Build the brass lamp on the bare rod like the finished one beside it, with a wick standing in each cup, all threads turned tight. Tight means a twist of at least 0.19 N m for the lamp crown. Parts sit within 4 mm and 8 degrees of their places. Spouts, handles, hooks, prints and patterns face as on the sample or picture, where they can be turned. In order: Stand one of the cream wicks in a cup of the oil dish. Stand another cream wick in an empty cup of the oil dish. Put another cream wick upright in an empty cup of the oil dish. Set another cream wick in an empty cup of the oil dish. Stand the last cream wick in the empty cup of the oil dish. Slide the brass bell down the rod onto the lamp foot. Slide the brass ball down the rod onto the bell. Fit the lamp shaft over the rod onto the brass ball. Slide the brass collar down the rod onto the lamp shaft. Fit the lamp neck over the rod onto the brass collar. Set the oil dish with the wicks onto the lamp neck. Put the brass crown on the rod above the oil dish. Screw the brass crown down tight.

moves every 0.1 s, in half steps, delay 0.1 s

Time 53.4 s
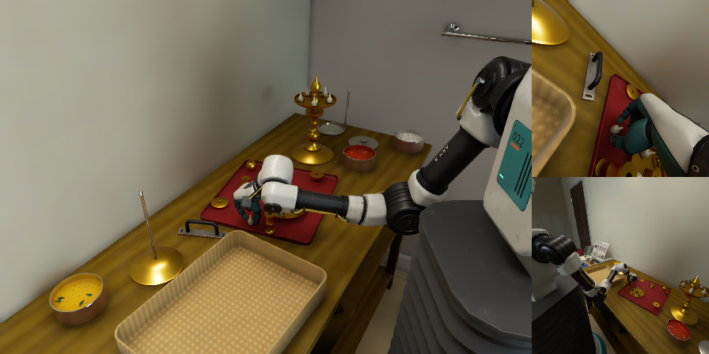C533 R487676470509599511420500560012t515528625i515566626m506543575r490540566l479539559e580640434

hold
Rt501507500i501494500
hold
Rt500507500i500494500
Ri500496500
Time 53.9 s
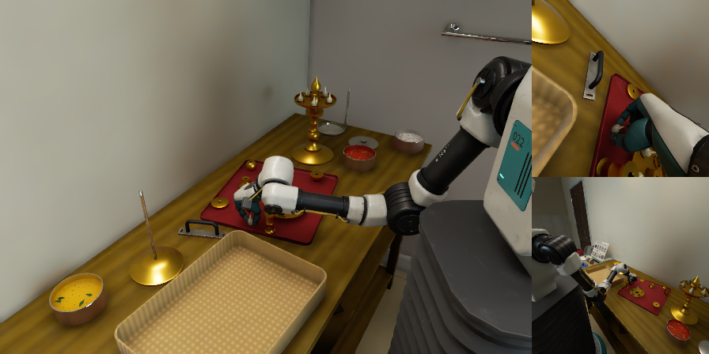C533 R487676470508599511420500560005t515533625i516562626m506543575r490540566l479539559e580640434

Rt500505498i501495498m500500499r500500499
Rt501506497i501493497m500500497r500500497l500500498
Rt501509498i501492498
Rt501509498m500500497r500500497l501500497
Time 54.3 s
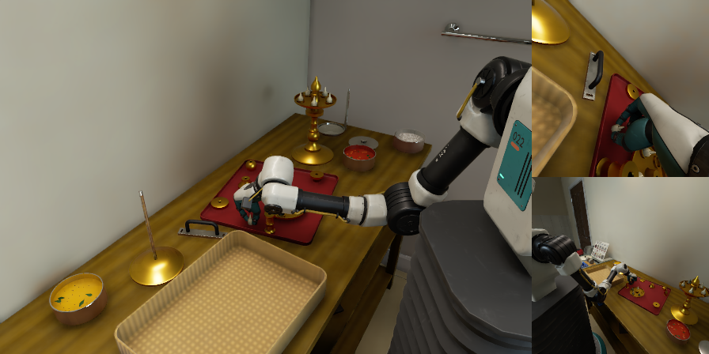C533 R487676470508599511420500560003t515534624i516560625m506544573r490540564l479539558e580640434

Rm500500497r500500497
Rt501508498m500500497l501501498
hold
Rm500500497r500501498l500501498
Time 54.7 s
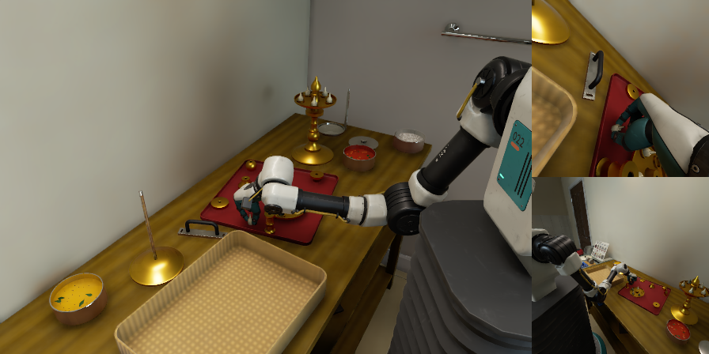C533 R487676470508599511420500560003t515534625i515560626m506544569r490540561l479540555e580640434

R500492498
R502480498
R501466508500498500500
R500452528500494500500
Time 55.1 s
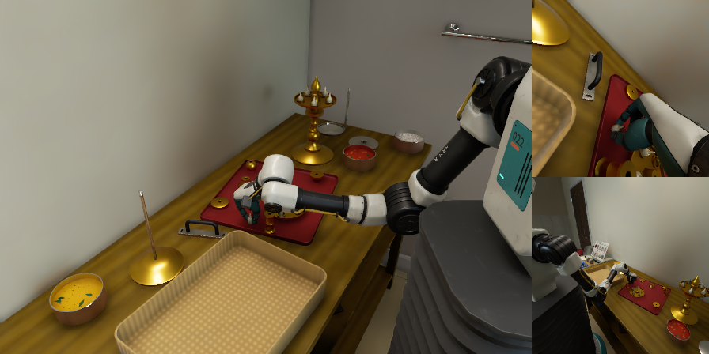C533 R487674470508599511420500559003t515534625i515560626m506544567r491541559l479540554e580640434

R501456553500486500500
R503470577500476500500
R512488585500468500500
R523494576500462500500
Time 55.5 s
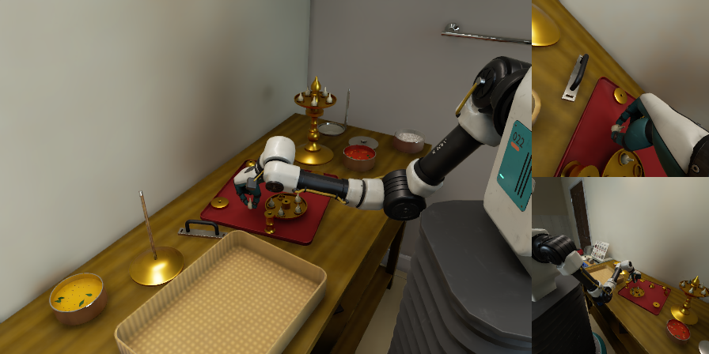C533 R487668483507599512412500548003t515534625i515560626m506544567r491541559l479540554e582636449

R544496563500460500500
R563494553500458502500
R580496546500462502500
R588496535500470502500
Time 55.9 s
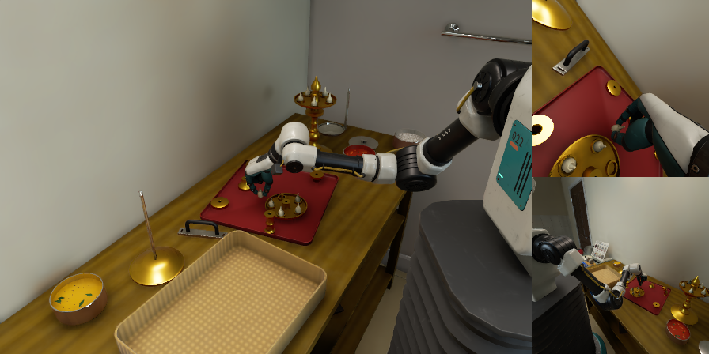C533 R496668493504599514404500526003t515534625i515560626m506544567r491541559l479540554e593632463

R580496521500480500500
R557496510500488500500
R532496503498494500500
R512496500
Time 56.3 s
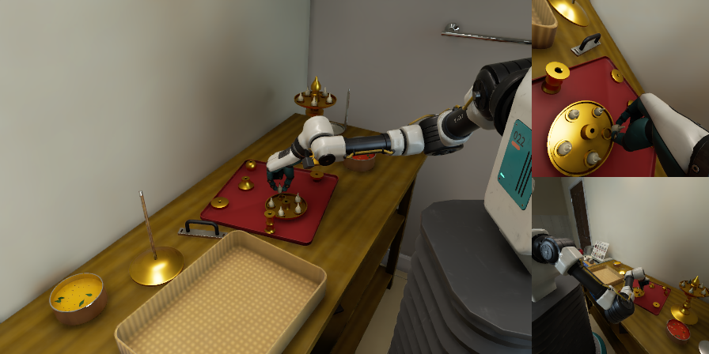C533 R509668497501599514401500513003t515534625i515560626m506544567r491541559l479540554e613616483

hold
R500498498500500498500
hold
hold
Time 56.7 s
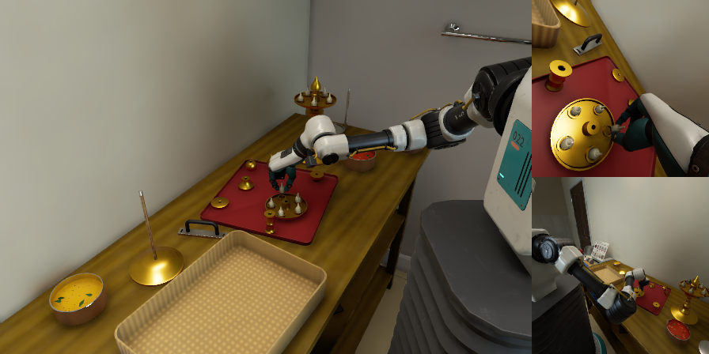C533 R510668497502599513401500513003t515534625i515560626m506544567r491541559l479540554e613614484

R500504498
R500510498
R498520498
R498522498
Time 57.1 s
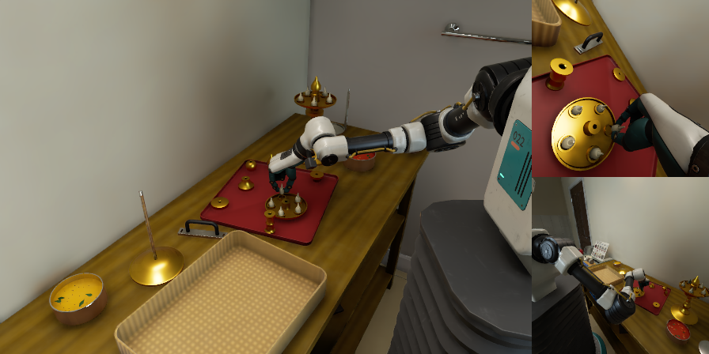C533 R510669497502599513401501513003t515534625i515560626m506544567r491541559l479540554e613616483

R498520498
R500514498t501506498i501494498r499501499
R500508498t500502500i500498500r500501500
Rt500499500i500501500r500499500
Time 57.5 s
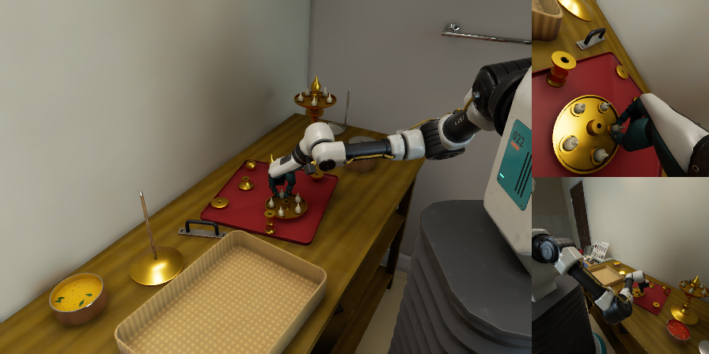C533 R510674497502599513401501513004t515534625i515561626m506544567r490541559l479540554e612620479

Rt500497500i500503500r500499500
Rt500495500i499505500
Ri499504500
Rt500498500i499502500m500500502r500500502l500500502
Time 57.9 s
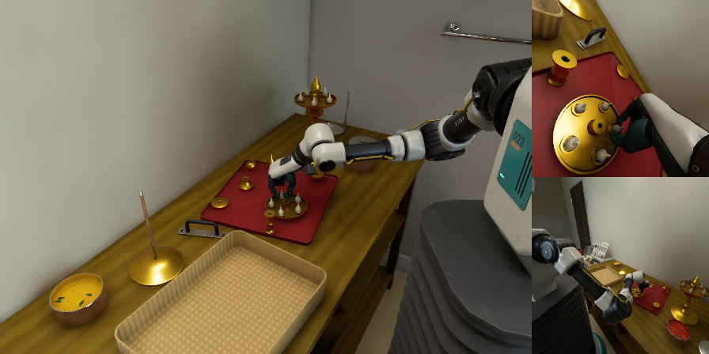C533 R510674497502599513401501513010t515529625i515564626m506544567r490540559l479540554e612620479

Ri500501499
Rm500500502r500500502
Rm500500502l500499501
Rt500501499i500499500m500500502r500500502l500499502
Rm500499503l500499503
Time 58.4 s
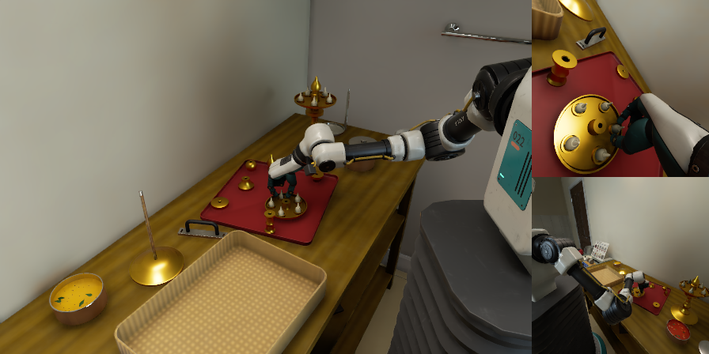C533 R510674497502599513401501513011t515529625i515565625m506544570r490540562l478540556e612620479

Rm500499503r500500502l500500502
Rm500500502r500500502l500500502
Rm500501502r500500502
Rr500500502l501500501
R500492498
R500482498
R498462502t500490500i500509500
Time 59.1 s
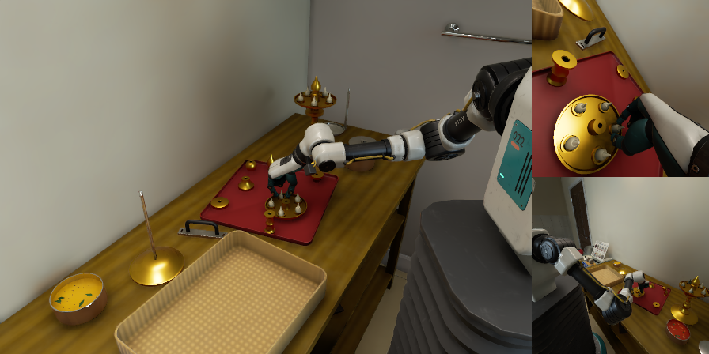C533 R510673497502599514401501513009t515530624i515564625m507544574r490540566l479539559e613619480

R491442507498502502500
R477434519491506505500
R457438534483514506500
R445450547477520507500
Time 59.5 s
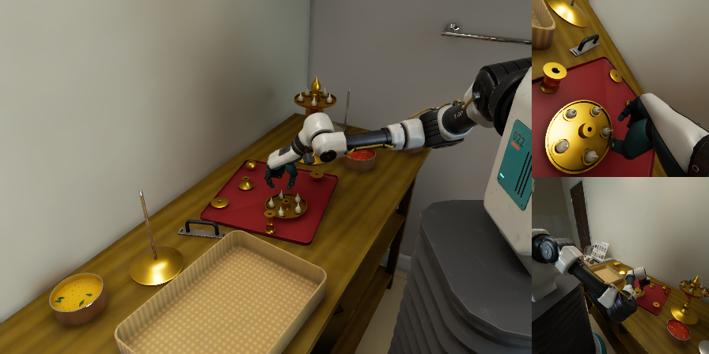C533 R507664500501599510401499516023t515520624i515573625m507544574r490540566l479539560e610611487

R443456548473522508500
R447460547472522510500
R449462543477520509500
R456466538481516507500
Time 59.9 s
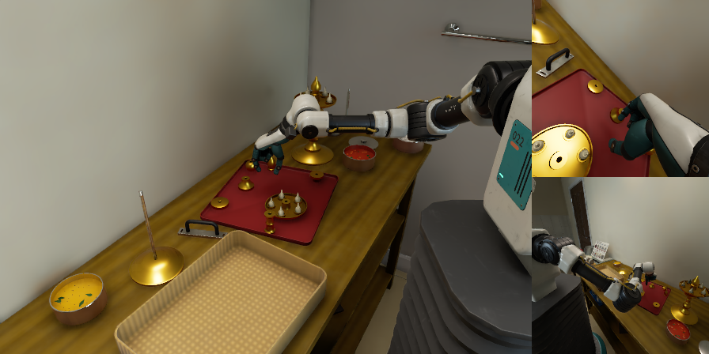C533 R497657507497600495404498528023t515520624i515573625m507544574r490540566l479539560e602610487

R466474527487510504500
R482484516
R491490505500502502500
hold
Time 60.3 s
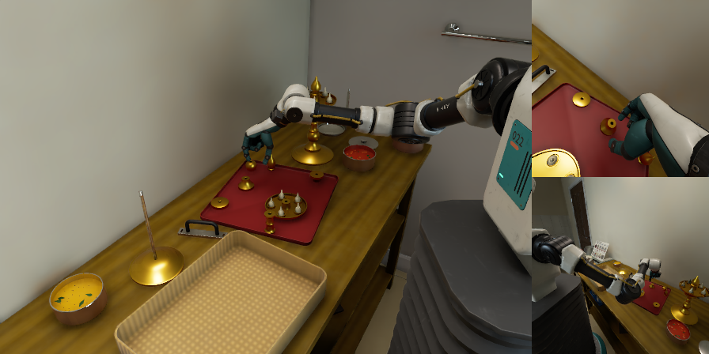C533 R490652513493599485406498535023t515520624i515573625m507544574r490540566l479539560e593611485

R502496498
hold
hold
hold
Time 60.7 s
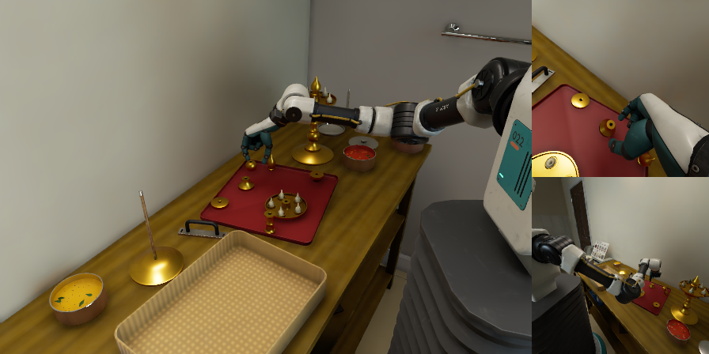C533 R490652513492599486407498536023t515520624i515573625m507544574r490540566l479539560e593611485

hold
R503496496
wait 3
R502496498
R502508498e498510502
R502526498e499526504
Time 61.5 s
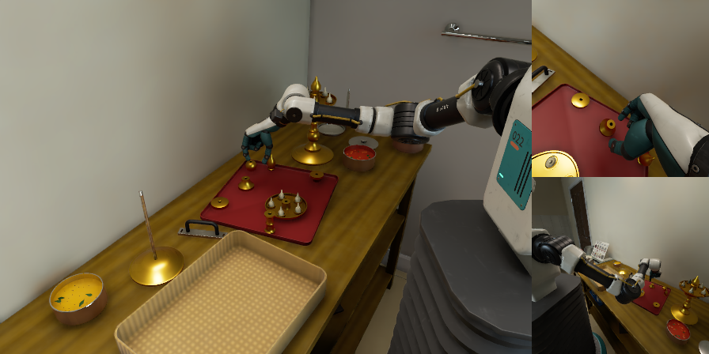C533 R490652513492599486407498535023t515520624i515573625m507544574r490540566l479539560e593611485

R502544498e499542504
R500546498e501544506
R500534498500500500500e501536510
R501518496e501522508
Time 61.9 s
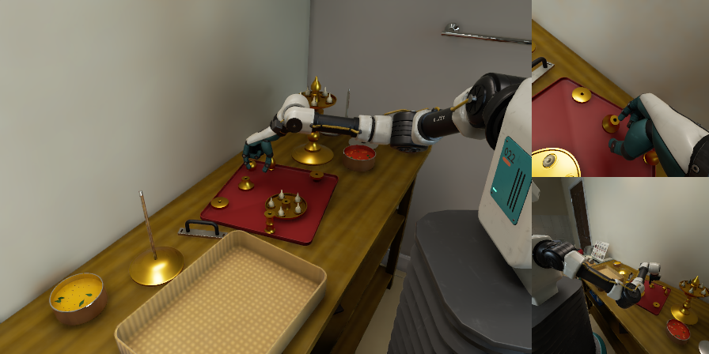C533 R490661513492599486407498536023t515520624i515573625m507544574r490540566l479539560e593617486

hold
hold
hold
R502498498
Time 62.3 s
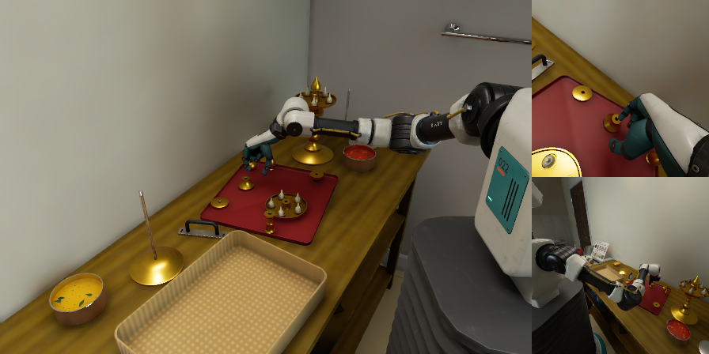C533 R490662513493599486407498536023t515520624i515573625m507544574r490540566l479539560e594620487

hold
R500498500
R495500503498502502500
R488504510495504503500
R477512519489510505500
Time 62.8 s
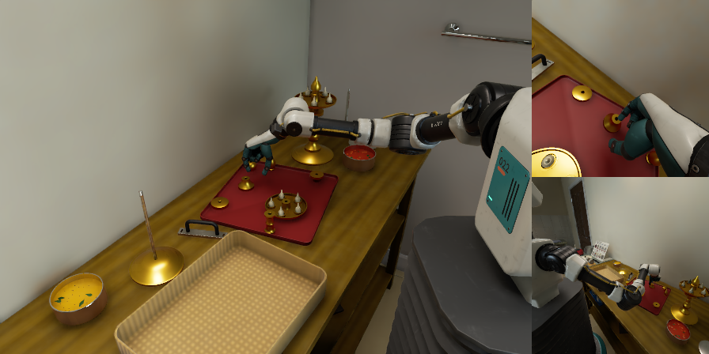C533 R490663514492599486407498536023t515520624i515573625m507544574r490540566l479539560e593620486

R472518524485512504500
R475516523487510504500
R482510516492506503500
R491502507
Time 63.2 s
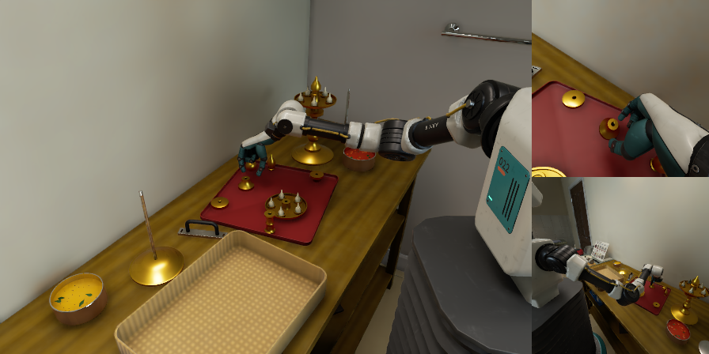C533 R485666518489597478409499542023t515520624i515573625m507544574r490540566l479539560e585622483

hold
hold
hold
R499500496
R493508491
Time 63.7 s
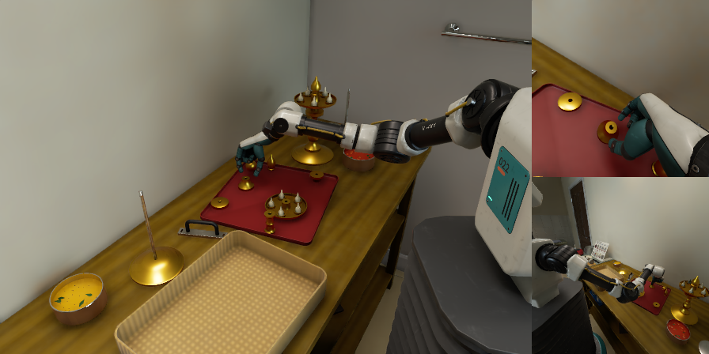C533 R484667519488597477410499543023t515520624i515573625m507544574r490540566l479539560e583622482

R490518488
R490526488
R495526491
R499520494
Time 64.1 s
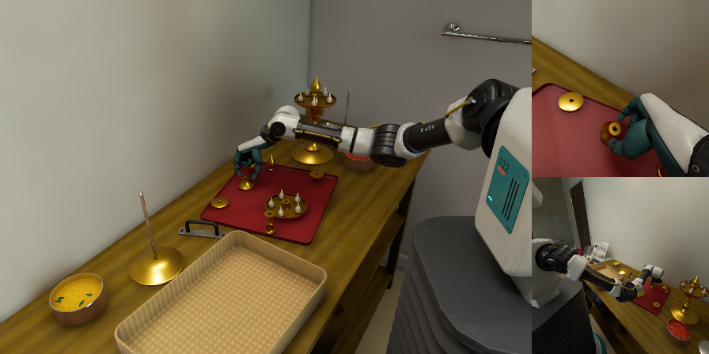C533 R481671517488597477410499543023t515520624i515573625m507544574r490540566l479539560e580625478

R502510498
hold
hold
Rt501505500i500495500
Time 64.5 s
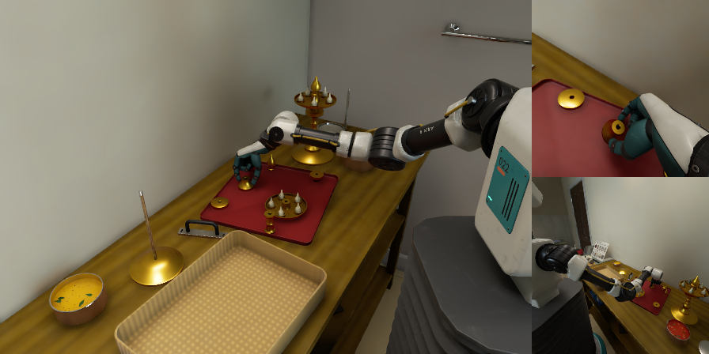C533 R481673517488597477410499543023t515520624i515573625m507544574r490540566l479539560e579625478

hold
Rt500505500i500495500
Rt500503500i500495500
Rt500503500i500495500
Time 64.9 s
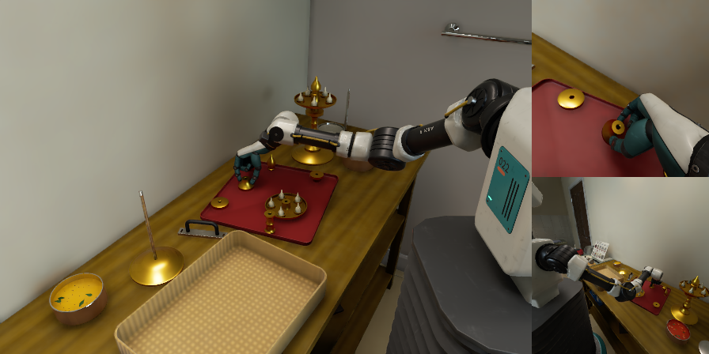C533 R481673517488597477410499543016t515525624i515568625m507544574r490540566l479539560e579625478

Rt500504499i500495498
Rt501516496i502484495m500500498r500500498l500500498
Rt502528490i504473489m500500497r500500497
Rt503531489i505471488m500500497l501500497
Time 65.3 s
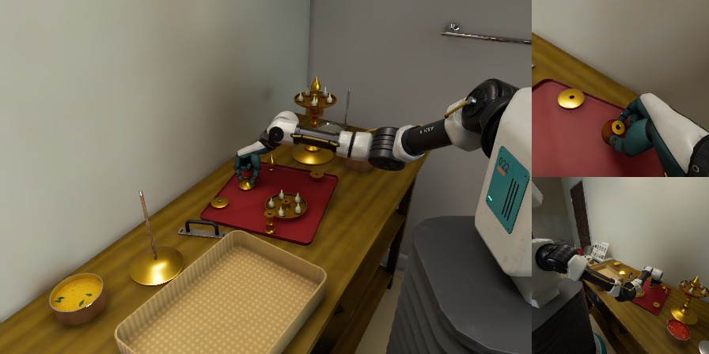C533 R481673517488597477410499543013t515527624i515565625m507544572r491540564l479539558e579625478

Rt503531488i505470487m500500497r500500497
Rm500500497r500500497l501500498
Rm500500497l500500498
Ri501470487m500500497r499500497l500500498
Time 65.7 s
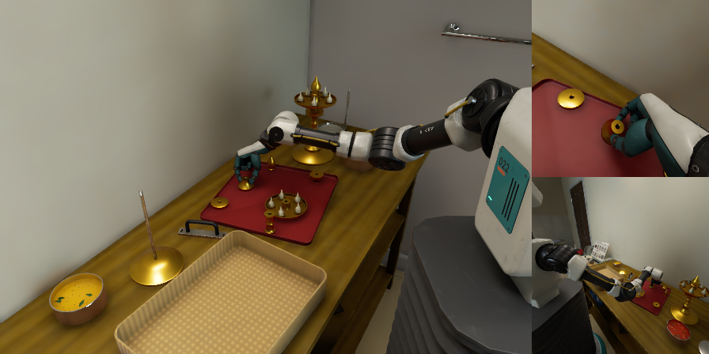C533 R481673517488597477410499543011t514528623i520565625m507544568r491540561l479539555e579625478

hold
Rt507529489m500500497r500501497l500501498
hold
R502496498m500500497r500501498l500501498
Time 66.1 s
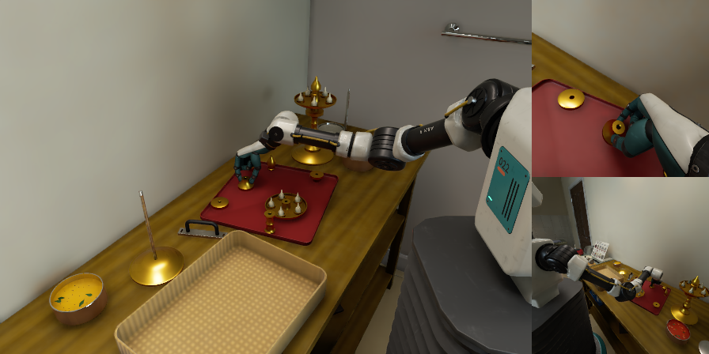C533 R481673517488597477410499543012t515528624i516566625m507544565r490541558l479540553e579625478

R503492496
R503490496
R502488498m500501499r500501499l500501499
R500486498
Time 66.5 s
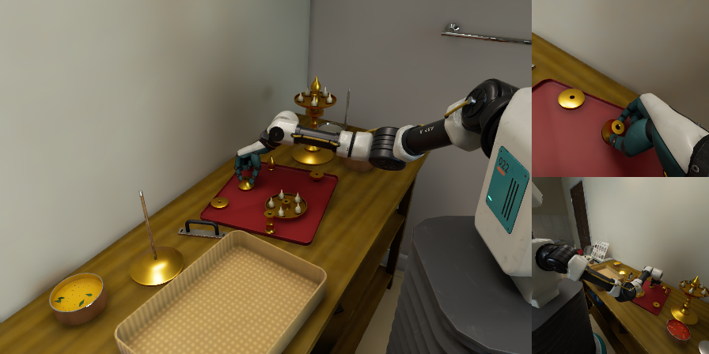C533 R481673517488597477410499543012t517528624i515565625m507544563r490541557l478541551e580625478

R500484498
Rt503530488r499502499
hold
hold
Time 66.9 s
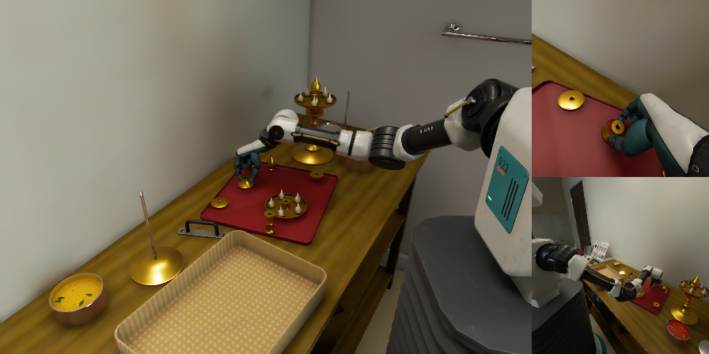C533 R481672517488597477410499543012t517528624i515565625m507545562r490543555l478542551e580625478

R502484498
R502474498
R501460494
R498450486
R485444464
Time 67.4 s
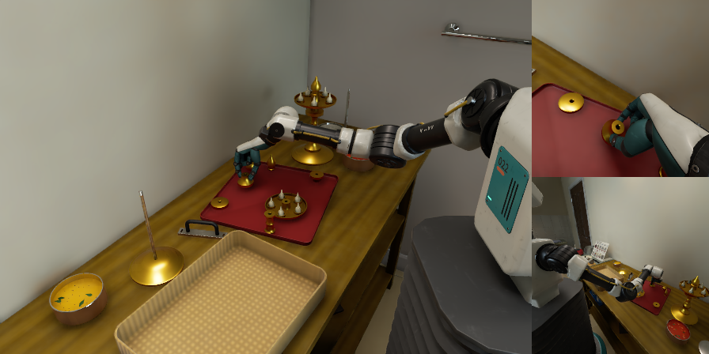C533 R481669517488597477410499543012t516528624i515565625m507545562r490543555l478542551e580624479

R470440443
R457440421
R452436412
R450434408
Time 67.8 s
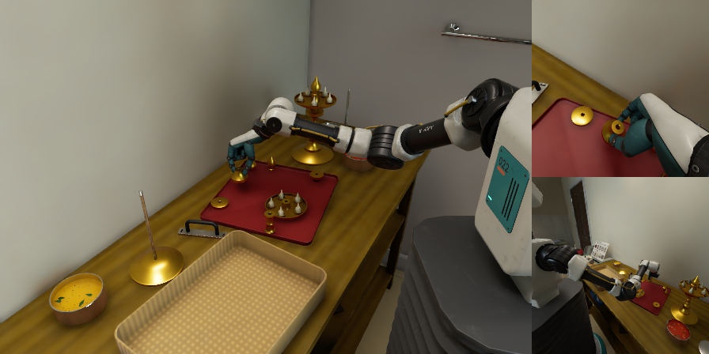C533 R476659508488597477410499543012t516528624i515565625m507545562r490543555l478542551e578625477

R450434408
R450436408
R451436406
R449434406
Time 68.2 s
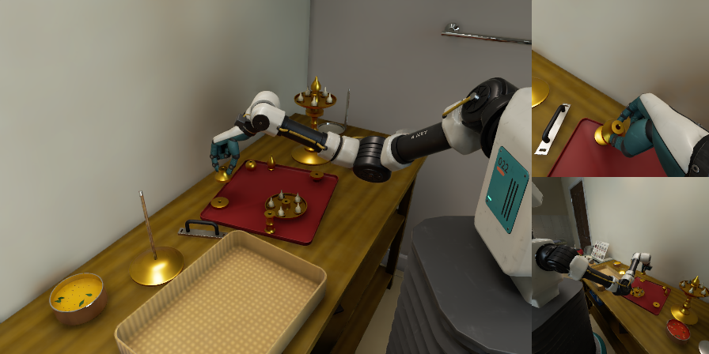C533 R466648491488597477410499543012t516528624i515565625m507545562r490543555l478542551e567628467

R449434406
R448434408t502530488
R450434408
R450434408
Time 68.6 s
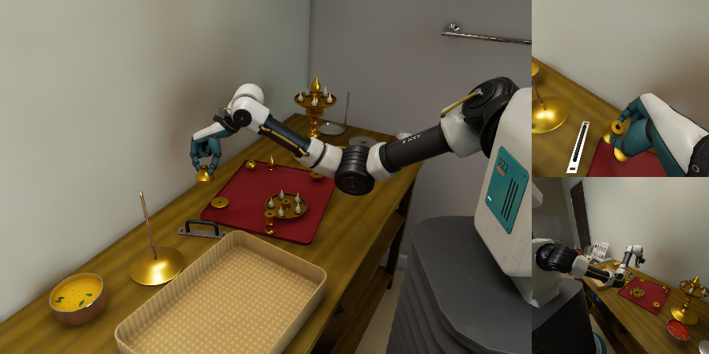C533 R456637474488597477410499543012t516528624i515565625m507545562r490543555l478542551e553627453

R450434408502502502500
R450434408
R452436408
R456440415
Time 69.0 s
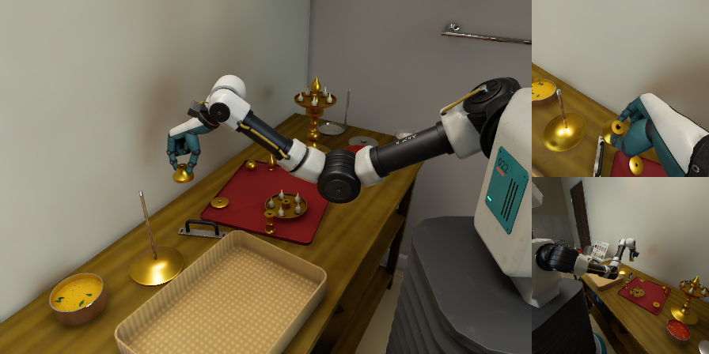C533 R446625457487597478410498544012t515528624i515565625m507545562r490543555l478542551e541621437

R460446424
R467452437
R475460448
R483472465
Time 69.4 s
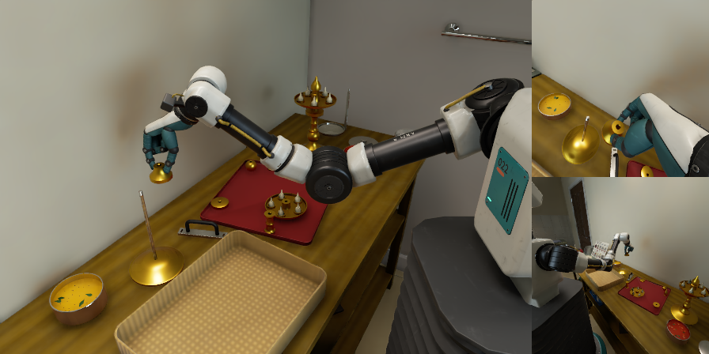C533 R438616442487597478410498544012t515528624i515565625m507545562r490543555l478542551e533611426

R489480476
hold
R501490494
hold
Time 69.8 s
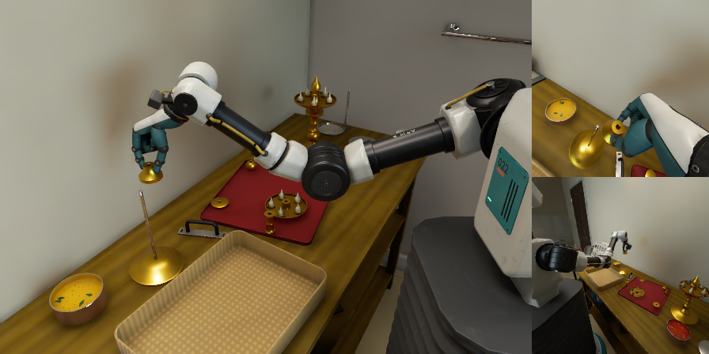C533 R435613438487597478410498544012t515528624i515565625m507545562r490543555l478542551e531607422

hold
hold
R499496492
R494498483
R486504468
